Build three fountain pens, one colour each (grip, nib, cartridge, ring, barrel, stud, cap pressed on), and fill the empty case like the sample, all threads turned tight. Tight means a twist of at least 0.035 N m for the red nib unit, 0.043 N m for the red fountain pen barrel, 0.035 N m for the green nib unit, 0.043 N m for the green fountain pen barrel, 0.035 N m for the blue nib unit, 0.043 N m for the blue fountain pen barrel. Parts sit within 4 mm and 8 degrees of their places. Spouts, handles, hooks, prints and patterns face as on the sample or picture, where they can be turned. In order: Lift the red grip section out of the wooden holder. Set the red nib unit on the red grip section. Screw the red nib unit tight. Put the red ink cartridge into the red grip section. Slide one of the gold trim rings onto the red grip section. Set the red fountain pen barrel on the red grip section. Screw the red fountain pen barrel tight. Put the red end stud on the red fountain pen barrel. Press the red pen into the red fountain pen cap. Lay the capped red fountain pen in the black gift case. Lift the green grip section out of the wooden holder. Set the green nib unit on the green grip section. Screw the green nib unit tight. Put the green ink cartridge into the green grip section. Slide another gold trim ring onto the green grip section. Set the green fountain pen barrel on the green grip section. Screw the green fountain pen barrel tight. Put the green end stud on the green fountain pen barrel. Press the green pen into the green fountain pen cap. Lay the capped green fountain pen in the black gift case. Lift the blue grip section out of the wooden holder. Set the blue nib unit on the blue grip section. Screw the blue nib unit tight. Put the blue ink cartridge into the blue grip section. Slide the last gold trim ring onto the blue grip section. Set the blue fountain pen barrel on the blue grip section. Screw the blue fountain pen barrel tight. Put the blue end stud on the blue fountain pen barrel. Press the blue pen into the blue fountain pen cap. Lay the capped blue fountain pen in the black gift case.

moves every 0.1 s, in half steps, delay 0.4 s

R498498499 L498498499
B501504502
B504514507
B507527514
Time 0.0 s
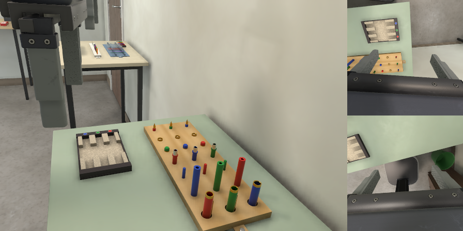C525 R467530316500600500519500402110e411440271 L446522420500600500481500598110e373442402

B510539520
B513549524
B515555527
B515558529
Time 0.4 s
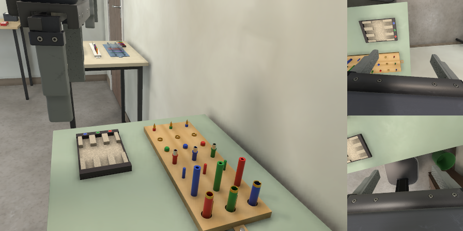C525 R467529321500600500520500402110e411440274 L445522424500600500480500598110e372442404

B514557529
B513552526
B512545523
B509534518
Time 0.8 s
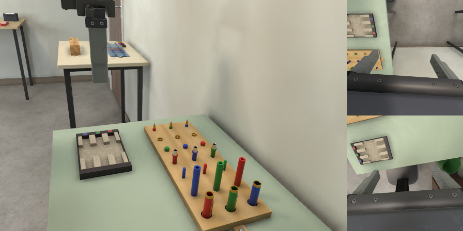C525 R468530353500600500528500404110e415440299 L437522454500600500472500596110e367442426

B505521511
hold
hold
hold
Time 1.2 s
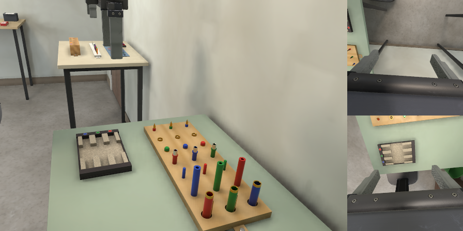C525 R466529385500600499535499406110e418440328 L427523483500600500465500594110e359442450

hold
hold
hold
hold
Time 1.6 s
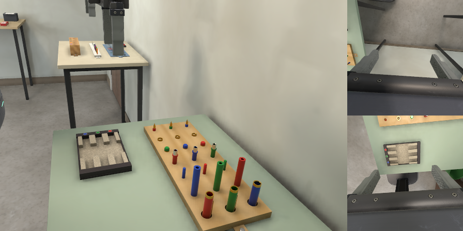C525 R465529388500600500536500407110e418440334 L426522486500600500464500593110e357442456

R499500497500500500460 L500498496500500500460
R504506495500500500460 L502502487497498501460
R514516493500500500460 L503506475494496504460
R528530489500500500460 L507514452488490506500
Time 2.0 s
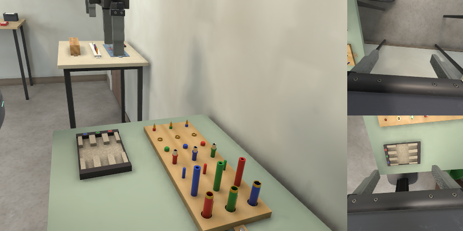C525 R465529389500600500536500407110e418440334 L426522487500600500464500593110e357442456

R540544486500500500460 L513520431483486507500
R553558481500500500460 L518526411475482510460
R561568478501500498460 L521528397470476512460
R565572476501500498460 L522530393466474515460
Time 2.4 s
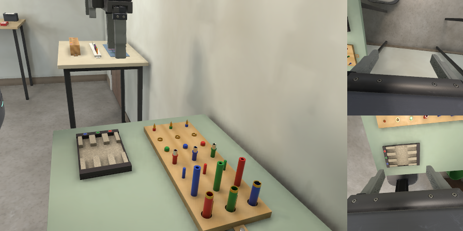C525 R467532388500600500536500407080e419441335 L426524483498600496462503592107e358442456

R564570477501500498469 L521528395464474516473
R564570477 L521528395462472515500
R566572478 L520528392462470515500
R563574479 L523526391464470516500
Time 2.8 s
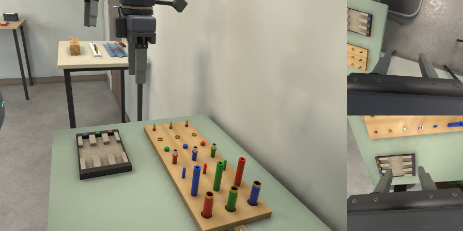C525 R480546384500600500536500407046e428445340 L431530463492597476447516583050e364443457

R556576480 L525526392464472516500
R538578485 L526526395463472513500
R519578493 L525524397463472513500
R505564498 L526524399464472516500
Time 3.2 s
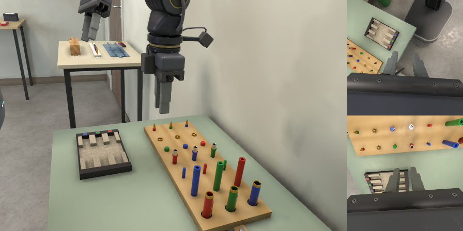C525 R494562380500600500536500407022e440455344 L436536440488585448428529563030e374447460

R500546500 L528524400464472516500
R498532499500502500500 L527526398462470515500
R498520499 L527524402464470514500
R498510499 L528524400464470514500
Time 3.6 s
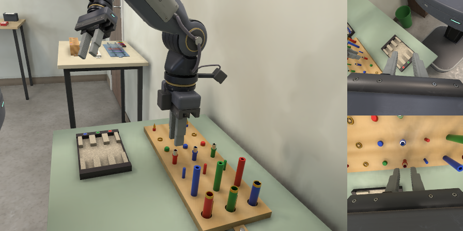C525 R502579377500600500536500407022e451467347 L442542417492566425414533538030e384452462

L530524399464470514500
L531524404464472514500
R498498499 L531526404464472514500
L529526403464472514500
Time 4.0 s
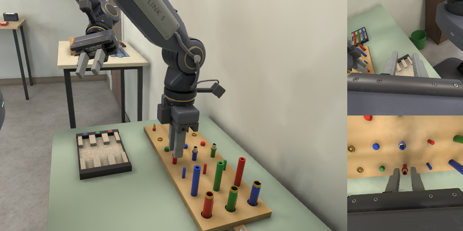C525 R502586377500600500535500406022e454471349 L448548395504542409404528509030e396462465

L529526407467472513500
L525522419473476509500
L521520433481482507500
L515514450487488505500
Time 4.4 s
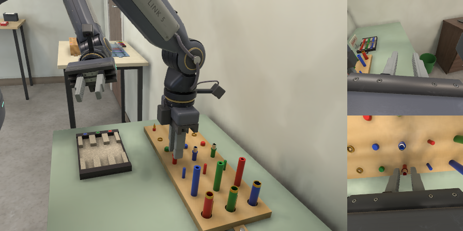C525 R502586377500600500535500406022e454472349 L455553373520518404403514483030e409481470

L508508469492492503500
L502504486
hold
hold
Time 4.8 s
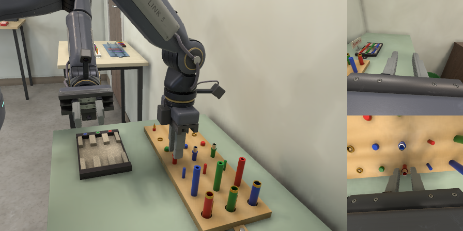C525 R502586377500600500535500406022e454472349 L460558356533502406406502467030e419507470

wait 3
L496498500
R498496499
hold
L498498499
hold
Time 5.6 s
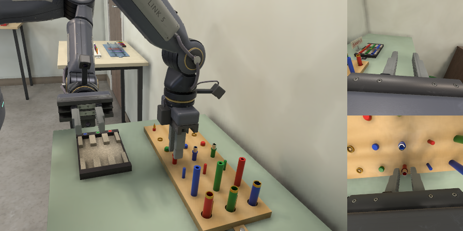C525 R502586377500600500535500406022e454472349 L461559353536501407407500464030e421513468

R497500501500500500478
hold
R498498499
hold
hold
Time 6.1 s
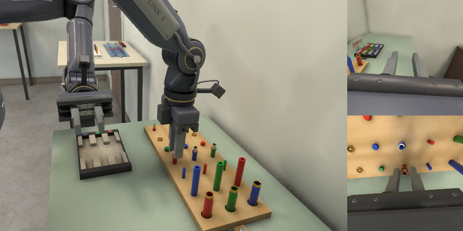C525 R502586377500600500535500406022e454471349 L461559353536501407407500464030e421512469

hold
R498494499
R498484499 L500498500
R496464498
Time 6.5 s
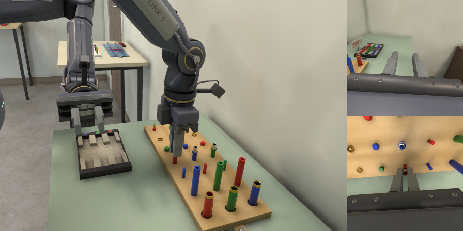C525 R502586377500600500535500406009e454471349 L461559353536501407407500464030e421512469

R495444497
R484428492
R462420482
R444418473
R432426465
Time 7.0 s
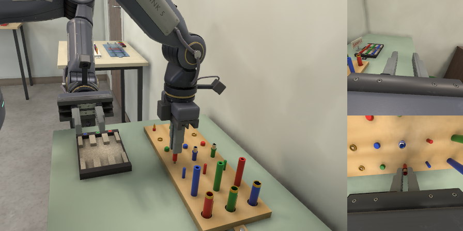C525 R502582377500600500535500406009e453469348 L461559353536501407407500464030e421512469

R427434463
R423436461
R421436462
R421442462
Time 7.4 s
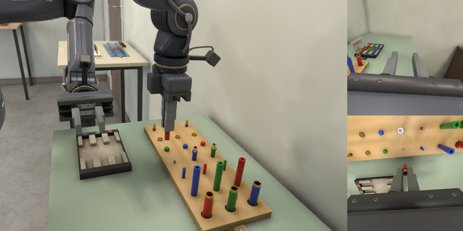C525 R495566374500600500535500406009e443457342 L461559353536501407407500464030e421512469

R422454463
R425468466
R437488474502498501500
R451510481
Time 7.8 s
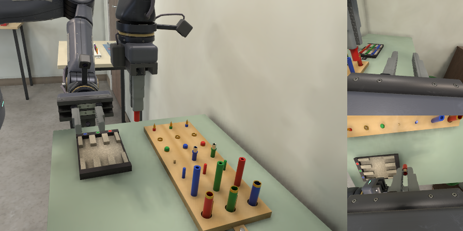C525 R478552365500600500535500406009e427444330 L461559353536501407407500464030e421512469

R470528488
R487538496
R496538498
R500528500
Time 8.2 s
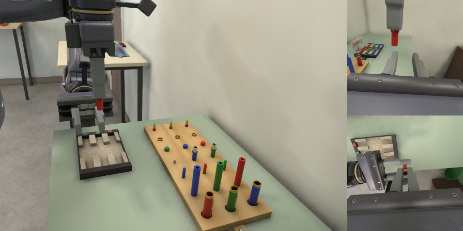C525 R463545358500600501536500407009e414439318 L461559353536501407407500464030e421512469

R498516499
hold
hold
hold
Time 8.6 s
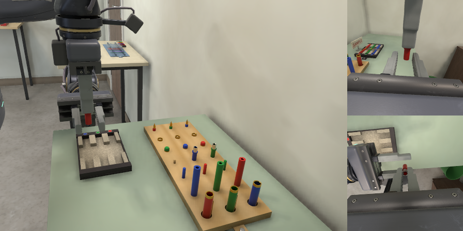C525 R459552357500600501536501407009e416439320 L461559353536501407407500464030e421512469

L497498501498500499470
hold
R497500501 L498500499500500500500
L498500499
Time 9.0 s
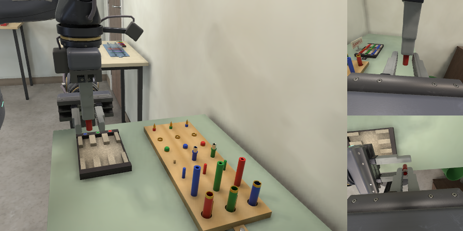C525 R459555357500600501536501407009e417440321 L461559353536501407407500464030e421512469

hold
hold
hold
hold
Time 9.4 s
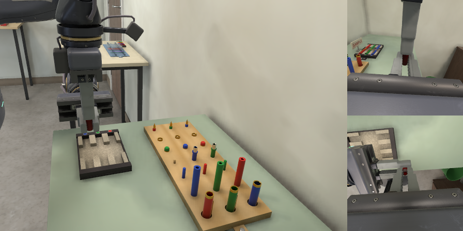C525 R459555357500600501536501407009e417440321 L461559353536500407407500464010e421513469

R497498501500500500513
hold
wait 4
R498494499
R498484499
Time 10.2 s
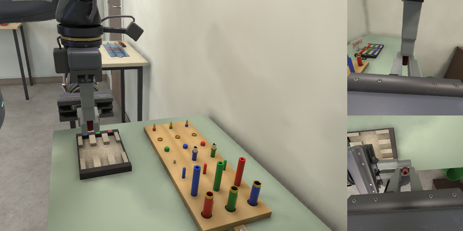C525 R459555357500600501536501407022e417440321 L461559354536500407407500464010e421513469

R500470500
R503460504
R515460514
R535472530
R554490544 L500498500503500495500
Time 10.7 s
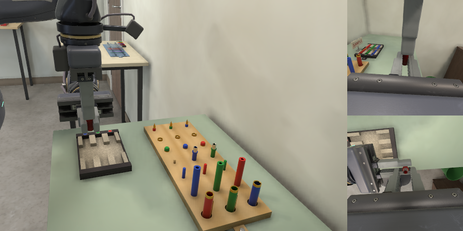C525 R459553357500600501536501407022e416440320 L461559354536500407407500464010e421513469

R569506555 L500498500505500485500
R577518561 L497498501514500467500
R576530563 L497500501522500444500
R563540563 L498498499528500427500
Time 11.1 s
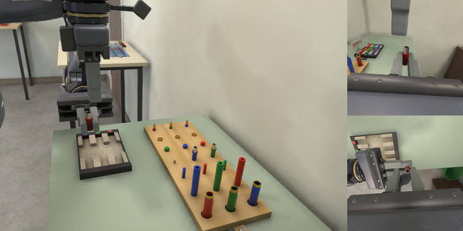C525 R464546360500600501536501407022e415439320 L461559353536500407407500464010e421513469

R550548571 L496498498532500414500
R534552578 L496498500535500408500
R518554584 L497500501537500405500
R505554587 L498500499538500403500
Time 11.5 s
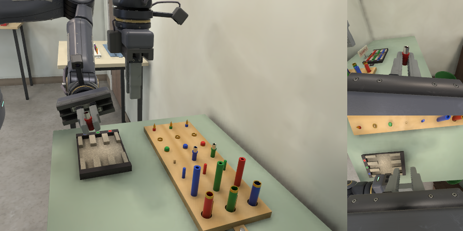C525 R480549373499600500536501407022e429445334 L461559354536500407410527466010e421512469

R497552585 L496498498539500405500
R492556587500502500500 L496498498539500404500
R488560585 L498498499538500403500
R491564569 L498500499537500405500
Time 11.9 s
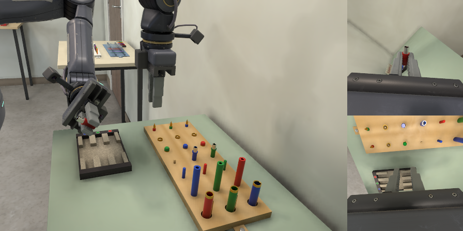C525 R489561390500600500536501407022e440456349 L461559354536500407451585481010e421513469

R493570552 L498500499538500403500
R495568529 L498498499539500404500
R497556512 L498498499539500404500
R499538502501500498500 L497498496533500416500
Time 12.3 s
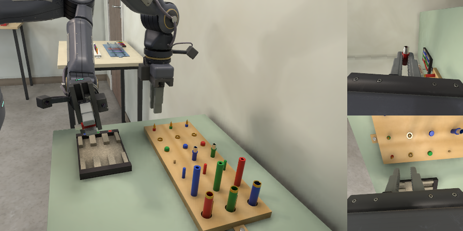C525 R488574409499600500535500406022e444468365 L461559354536500407521598508010e421512468

R499518497 L499500497522500444500e499508502
R499510497e503506499 L494500495515502460500e476568535
R498508499e502508505 L493500497511502468500e445648564
R497508501 L501498503511500468500e440644551
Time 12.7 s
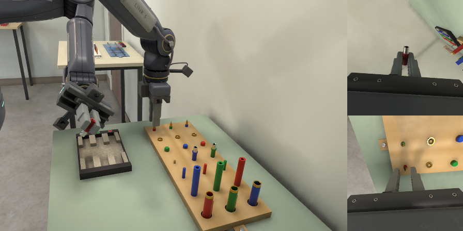C525 R487588417499600500535500406022e446479373 L461559354536500407579553531010e421512468

L505496504511498472500e464580520
L500498500510498478500e481538507
L498500499506500487500
Le498506499
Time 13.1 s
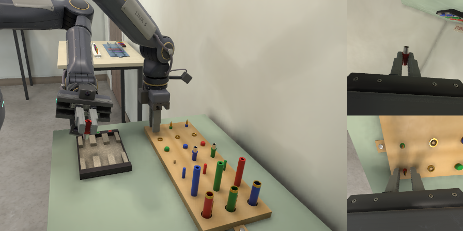C525 R487592417500600500535500406022e447481374 L460559353535500406592518534010e416528476

R499500497
hold
hold
hold
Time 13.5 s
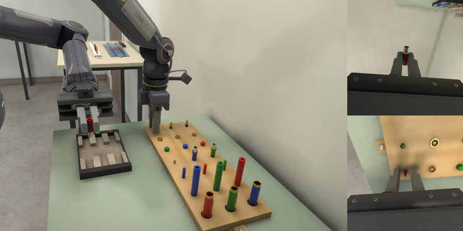C525 R487592417500600500535500406022e447481374 L461559354536500407593500536010e410540478

hold
L497498496
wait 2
R498498499500500500478
hold
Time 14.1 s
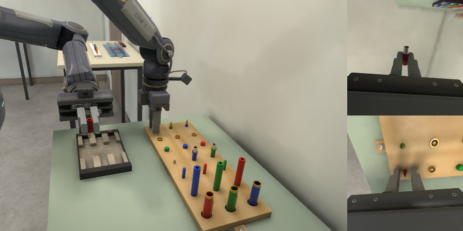C525 R487593417500600500535500406022e447481374 L461559354536500407593500536010e410541478

hold
hold
hold
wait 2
R500492500
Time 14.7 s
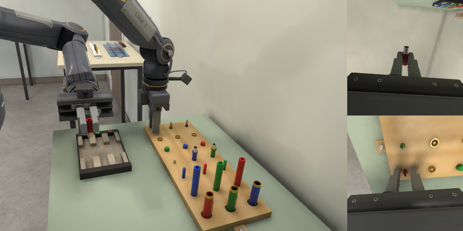C525 R487593417500600500535500406015e447481374 L461559354536500407593500536010e410541478

R498482499
R499464497
R499444493
R500430476
R504424451 L499500497
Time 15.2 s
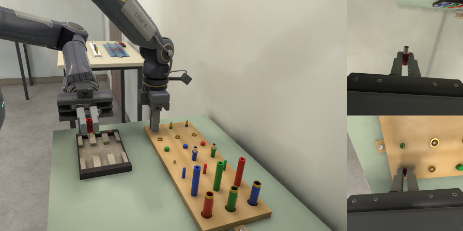C525 R487592417500600500535500406008e447481374 L461559354536500407593500536010e410541478

R506428432
R506434418
R505438411
R503440410
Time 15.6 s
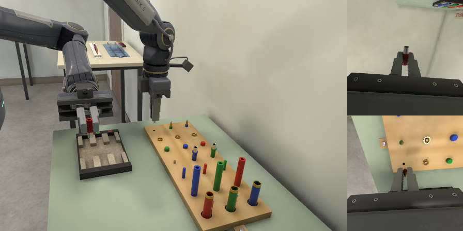C525 R487581415500600500535500406008e444473370 L461559354536500407593500536010e410541478

R493444412
R482446412
R468454414
R455458414
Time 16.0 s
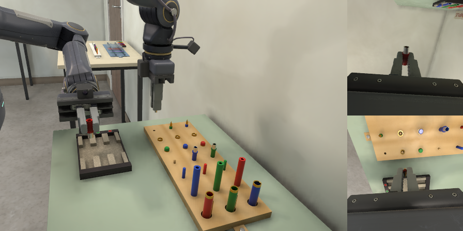C525 R489566398500600501535500406008e441460356 L461559353536500407593500536010e410541478

R440466421
R429472431
R423480439
R423486448
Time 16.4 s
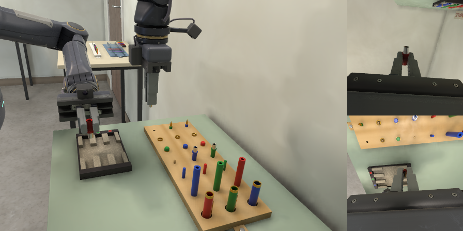C525 R485555379500600501535500406008e434449340 L461559353536500407593500536010e410541478

R434496462
R451508477
R468518487
R485520495
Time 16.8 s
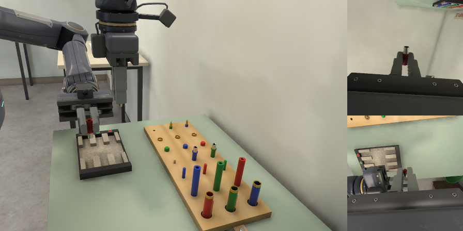C525 R471549363500600500535500406008e421441326 L461559353536500407593500536010e410541478

R496514500
hold
R498500499
hold
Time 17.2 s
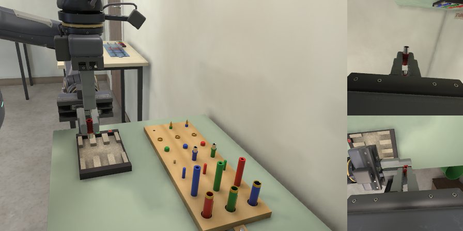C525 R460550357500600500535500406008e415439319 L461559353536500407593500536010e410541478

hold
hold
R501500498
R501506498
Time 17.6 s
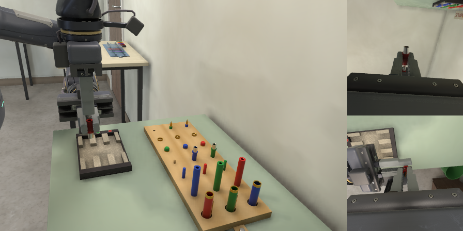C525 R459552357500600500535500406008e416439320 L461559353536500407593500536010e410541478

R498512499
R498512499
R498512499
R498510499500528500500
R498504499500572500500
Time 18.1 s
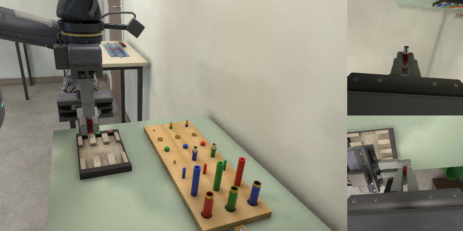C525 R460554357500600500535500406008e416440321 L461559353536500407593500536010e410541478

R498502499500600500500
R498502499500608500500
R498502499498608499500
R498502499498608499500
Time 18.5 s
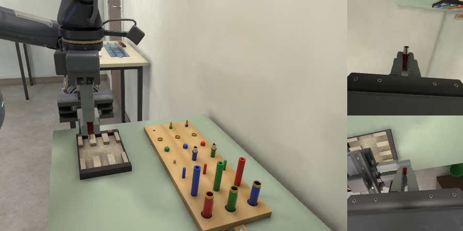C525 R460556357500600500520500402008e418440322 L461560353536501407593500536010e410541478

R498502499500612500500
R498502499500610500500
R498504499500608500500e486498542 L497494501499500497500
R498504499500608500500
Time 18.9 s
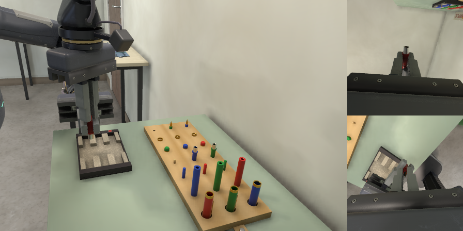C525 R460556357500600500444500417008e416439326 L461559353536501407593501536010e410541478

R496502498500610500500
R496502498500610500500
R496504498499582502500
R496504498499536502500 L497496501
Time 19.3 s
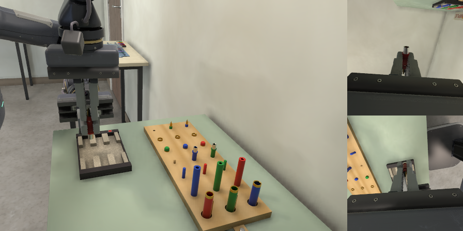C525 R460556357500600501401500484008e413438333 L461559353536501407593500536010e410541478

hold
hold
R498498499500500500500
hold
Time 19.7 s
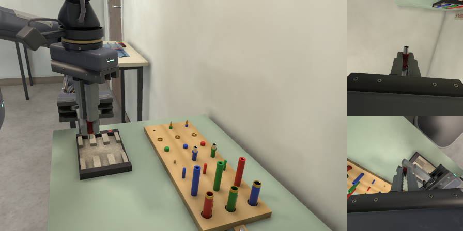C525 R460555357500600500413500549008e409438341 L461559353536501407593500536010e410541478

hold
hold
R498498499
hold
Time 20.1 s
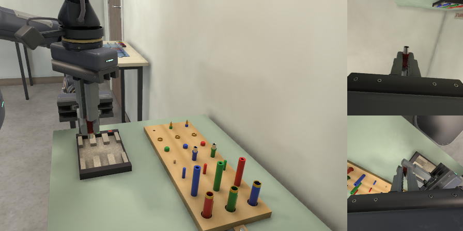C525 R460555357500600500413500550008e409438341 L461559353536501407593500536010e410541478

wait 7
R498498499500500500510
R498498499500500500507
hold
hold
R498500499500474500500
R496504498500426500500
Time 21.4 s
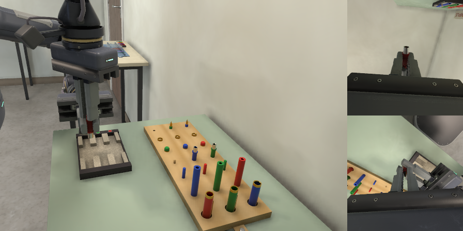C525 R460555357500600500413500550008e409438341 L461559353536500407593500536010e410541478

R496506498500394500500
R498502499500384500500
R498498499500382500500
R498498499500382500500
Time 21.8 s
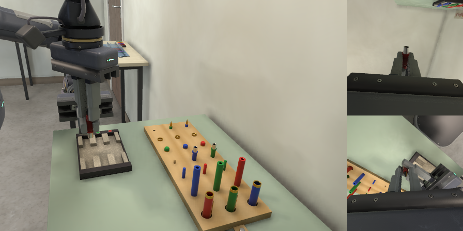C525 R460555357500600500410500543015e409438341 L461559353536500407593500536010e410542478

R498498499500384500500
R497498501500384500500
R497498501500384500500
R498498499500382500500
